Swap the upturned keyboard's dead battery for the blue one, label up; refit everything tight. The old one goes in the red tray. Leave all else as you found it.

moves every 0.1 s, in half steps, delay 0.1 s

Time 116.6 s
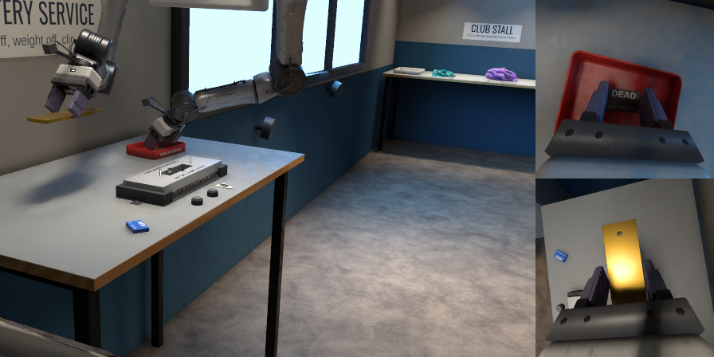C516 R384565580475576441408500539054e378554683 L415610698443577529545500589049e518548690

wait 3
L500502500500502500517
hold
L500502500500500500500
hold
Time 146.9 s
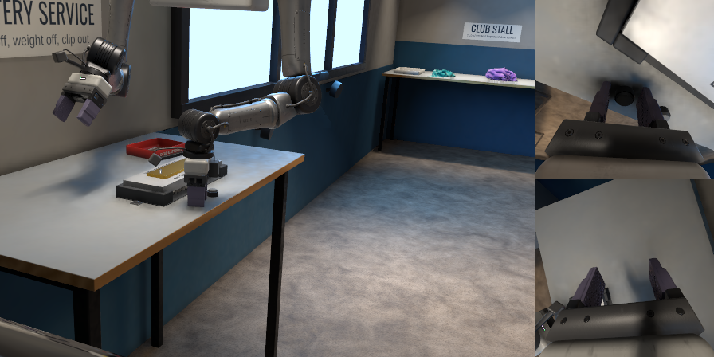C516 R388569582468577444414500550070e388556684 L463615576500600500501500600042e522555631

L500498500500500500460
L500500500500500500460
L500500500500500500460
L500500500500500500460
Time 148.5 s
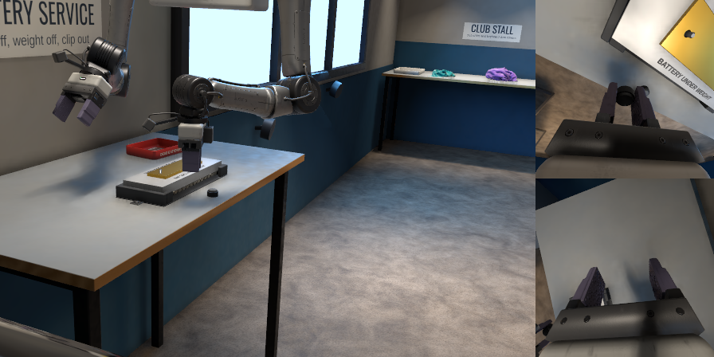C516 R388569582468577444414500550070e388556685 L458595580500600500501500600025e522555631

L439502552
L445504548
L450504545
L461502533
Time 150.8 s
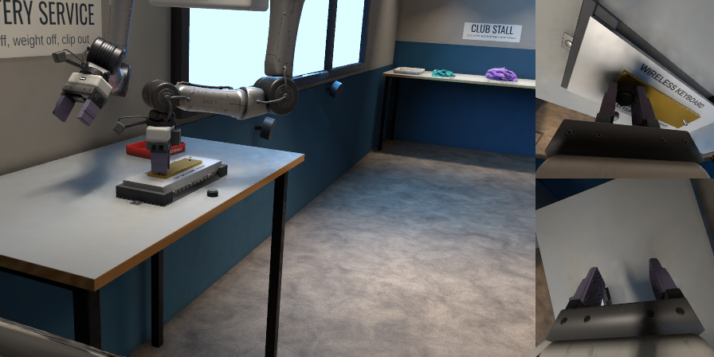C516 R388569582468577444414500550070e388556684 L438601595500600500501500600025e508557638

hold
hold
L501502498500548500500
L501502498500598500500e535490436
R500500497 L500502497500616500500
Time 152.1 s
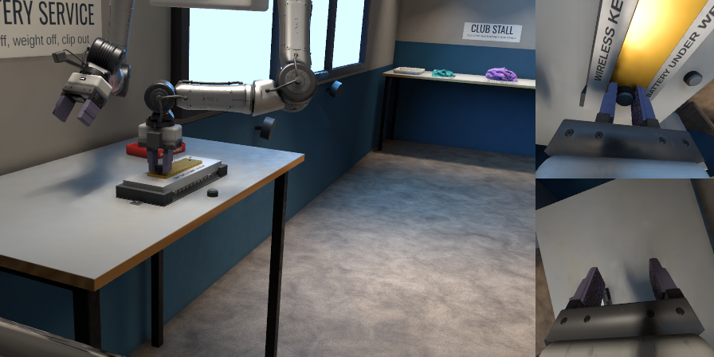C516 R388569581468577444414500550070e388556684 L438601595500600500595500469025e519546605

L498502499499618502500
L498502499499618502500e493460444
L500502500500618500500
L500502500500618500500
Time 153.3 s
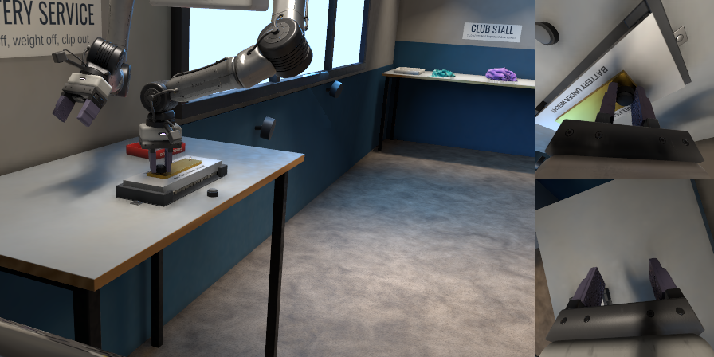C516 R388569581468576444414500550070e388556684 L438601595500600500402500480025e510521575

L500502500500618500500
L500502500500618500500
L500502500500618500500e460452476
L500502500500616500500
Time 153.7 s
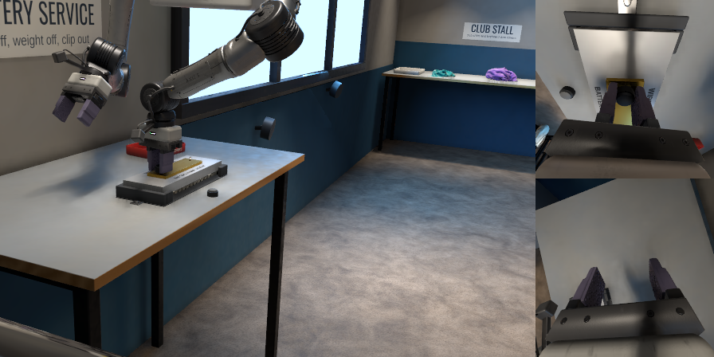C516 R388569581468576444414500550070e388556684 L438601595500600500422500562025e503512569

L500502500500616500500
L500502500500618500500
L500502500500610500500
L500502500500568500500
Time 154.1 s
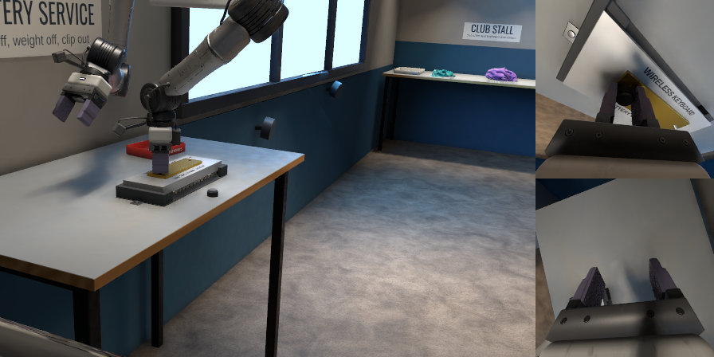C516 R388569581468576444414500550070e388556684 L438601595500600500497500600025e493502565

L500502500500526500500
hold
hold
L500502500500500500511
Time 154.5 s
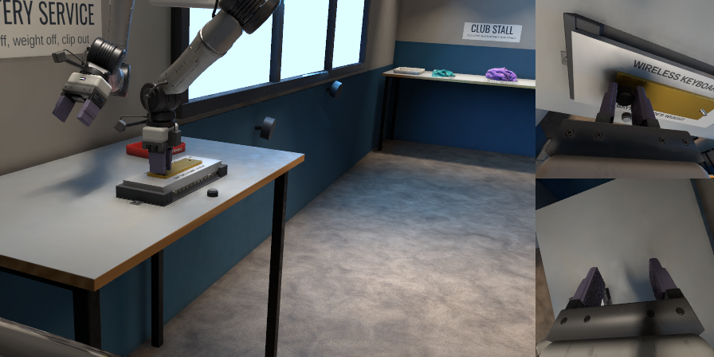C516 R388569581468577444414500550070e388556684 L438601595500600500528500596025e490499565

hold
hold
hold
hold
hold
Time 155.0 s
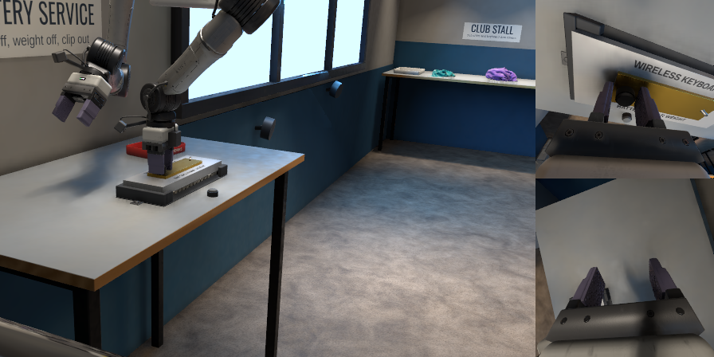C516 R388569581468577444414500550070e388556684 L438601594500600500528500596036e490499565

L500500500500492500500
L500500500500450500500
L502500501500408500500
L502500501500388500500
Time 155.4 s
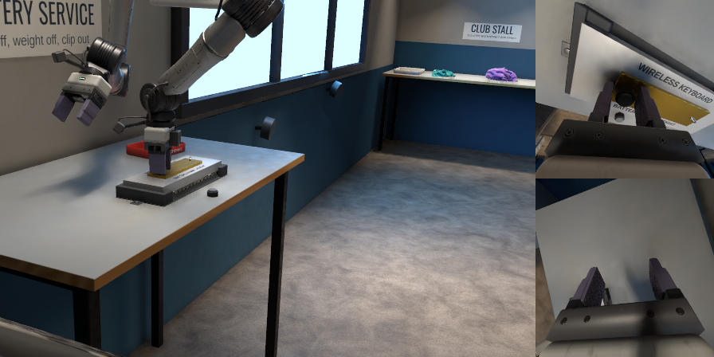C516 R388569581468577444414500550070e388556684 L438601595500600500503500600036e492501565

L500500500500384500500
L500500500500384500500
L500500500500384500500
L500500500500384500500
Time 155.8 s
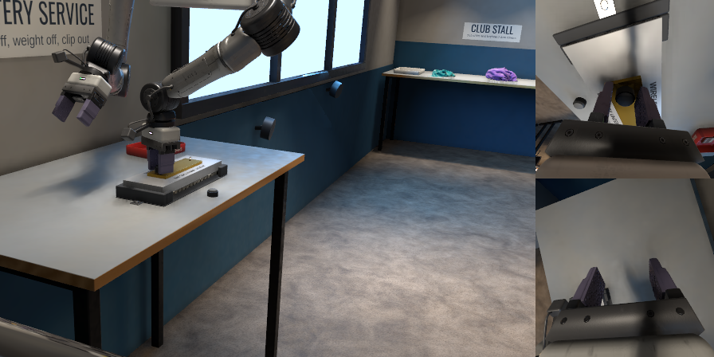C516 R388569581468577444414500550070e388556684 L438601595500600500425500567036e501510568

L500502500500384500500e531538522
L500502500500386500500
L498500499500386500500
L500500500500384500500
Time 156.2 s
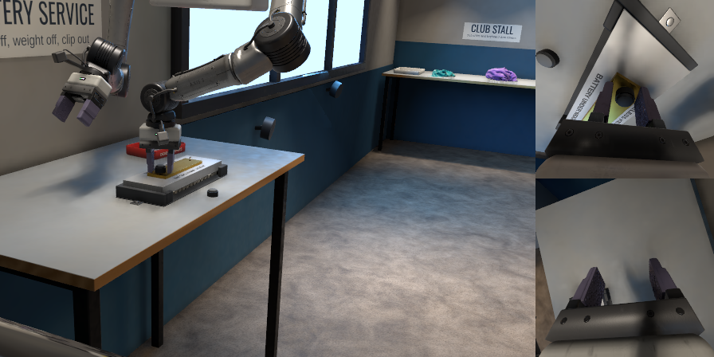C516 R388569581468577444414500550070e388556684 L438601595500600500401500486036e508519573

L500500500500384500500
L500500500500384500500
L500500500498386499500
L499500502498384499500
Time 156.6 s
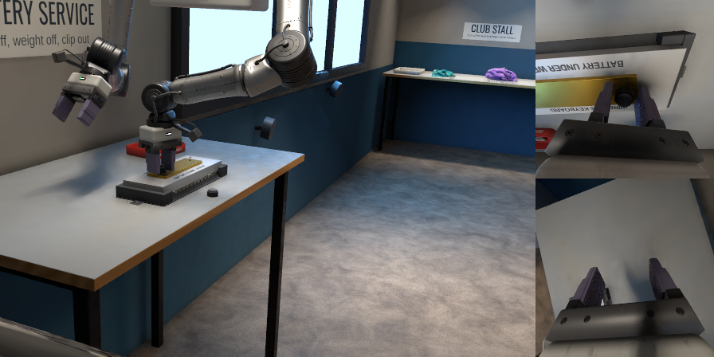C516 R388569581468577444414500550070e388556684 L438601594500600500447500415036e515528581

L499500502500384500500e514536541
L500502500500384500500
L500500500500386500500
L499500502500384500500
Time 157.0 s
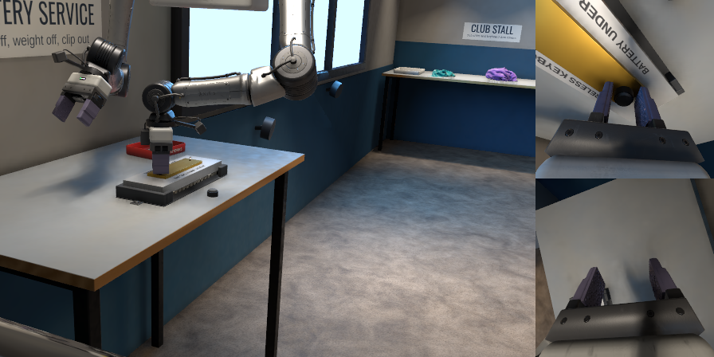C516 R388569581468577444414500550070e388556684 L438601594500600500531500405036e518537590

L499500502500384500500
L500500500500386500500e502532552
L500500500498386499500
L500500500498384499500
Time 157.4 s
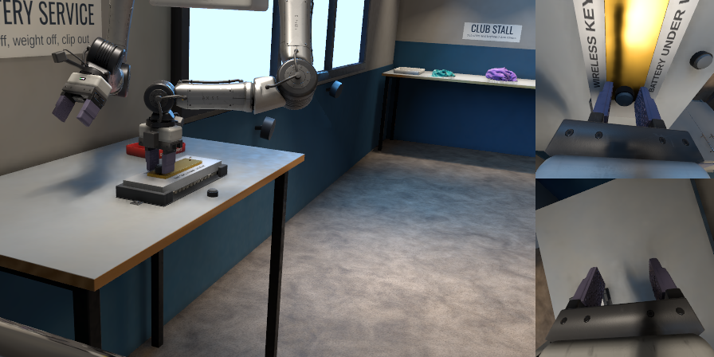C516 R388569581468577444414500550070e388556684 L438601595500600500593500463036e519545602

L499502502500384500500
L500502500500386500500e488526561
L500500500498386499500
L498498499498386499500
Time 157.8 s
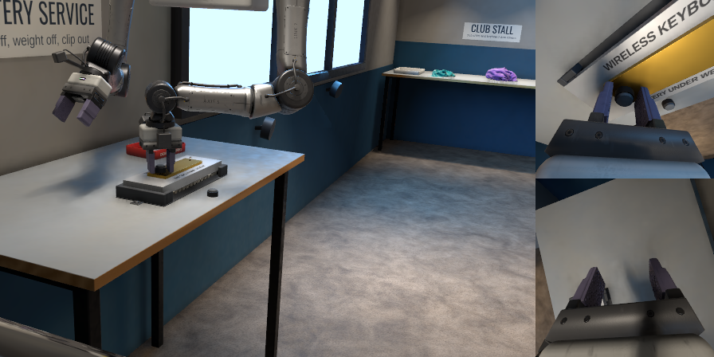C516 R388569581468577444414500550070e388556684 L438601595500600500588500547036e517551616

L499500502499384502500e474520573
L500500500499384502500
L500500500500394500500
L499500502500434500500e476506540
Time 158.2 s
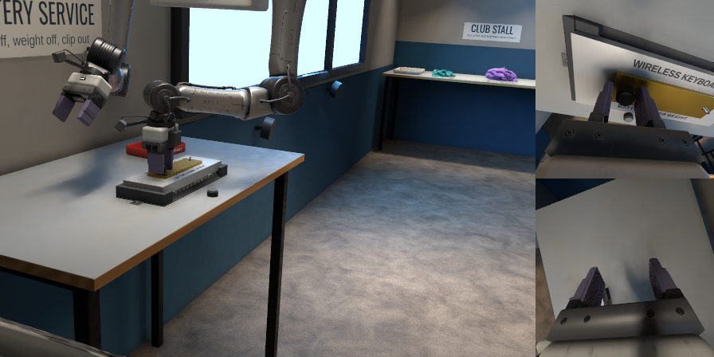C516 R388569581468577444414500550070e388556684 L438601595500600500521500598036e511556632

L500500500498476499500
L502500497
hold
hold
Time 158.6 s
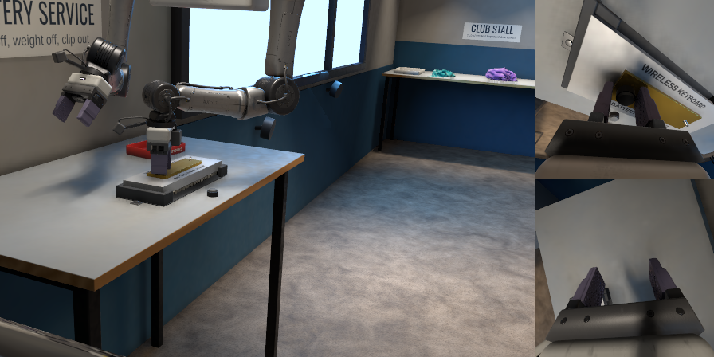C516 R388569581468577444414500550070e388556684 L438601595500600500501500600036e508556637

hold
L500500500500500500464
hold
hold
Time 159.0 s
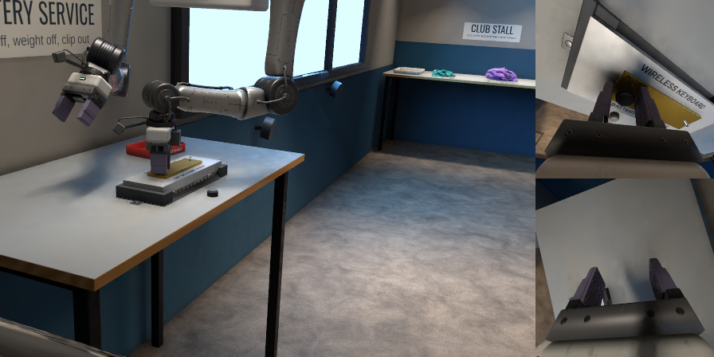C516 R388569581468577444414500550070e388556684 L438601595500600500501500600036e508556637

hold
hold
hold
L498500499500526500500
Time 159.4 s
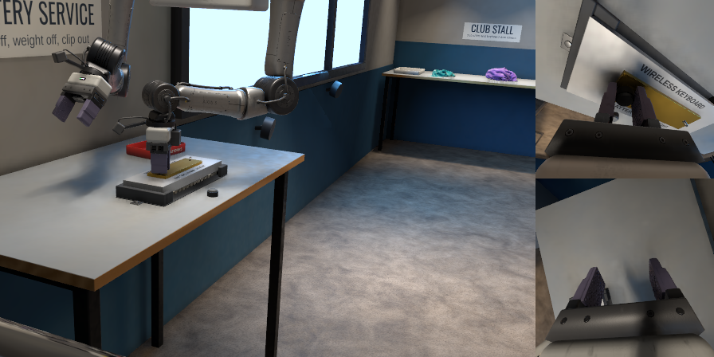C516 R388569581468577444414500550070e388556684 L438601595500600500501500600027e508556637

L498500499500574500500
R500500500 L498500499500606500500e535488429
L498500499500614500500
L498500499500616500500
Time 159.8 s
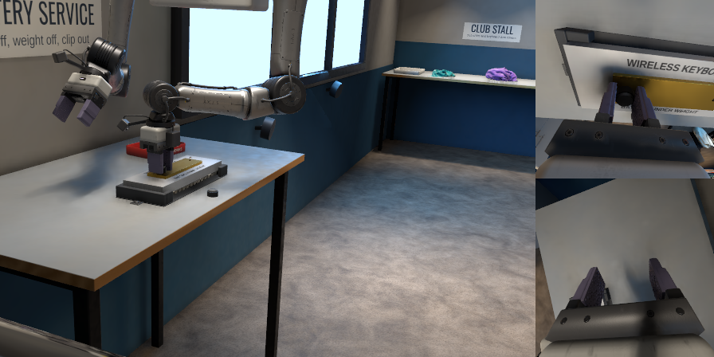C516 R388569581468577444414500550070e388556684 L438601595500600500555500583027e512555629

L498500499500616500500e525474426
L500500500500616500500
L500500500500616500500
L500500500500616500500
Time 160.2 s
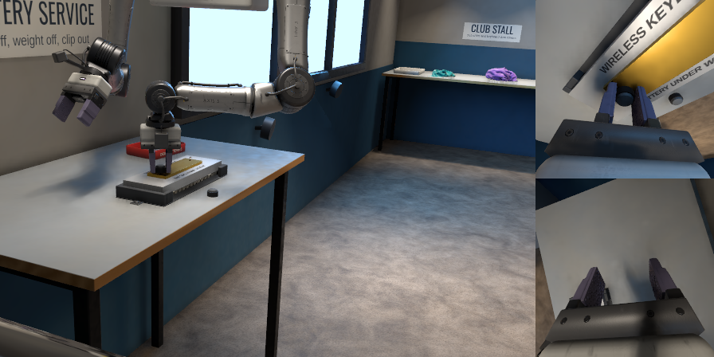C516 R388569581468576444414500550070e388556684 L438601595500600500599500511027e518550613

L500500500500618500500e504466432
L500500500500616500500
L500500500500616500500
L500500500500616500500
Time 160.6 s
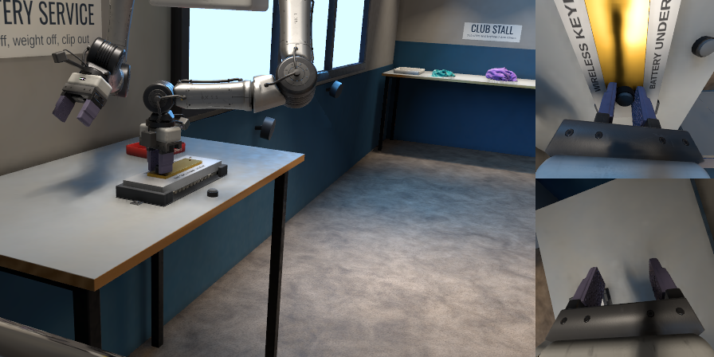C516 R388569581468576444414500550070e388556684 L438601595500600500572500431027e519543600

L500500500500614500500e492460445
L500500500500616500500
L500500500500616500500
L500500500500616500500
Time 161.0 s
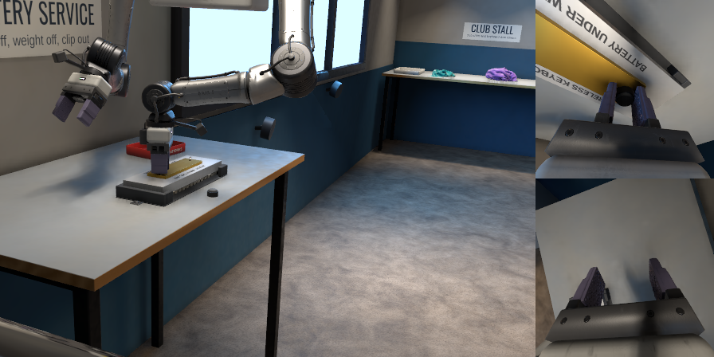C516 R388569581468576444414500550070e388556684 L438601595500600500493500400027e517535588

L500500500500616500500
L500500500500616500500e478456457
L500500500500616500500
L500500500500616500500
